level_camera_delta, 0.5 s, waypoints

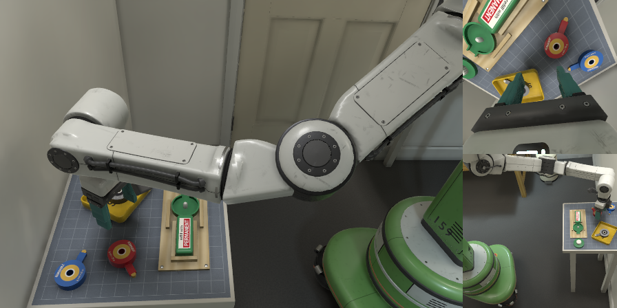R -178 596 461, 0 100 0, -46 0 -89, 66. Base. Camera 674, 5 68 73, 100 -8 0

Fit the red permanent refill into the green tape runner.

R515515445499553500500 B500500500
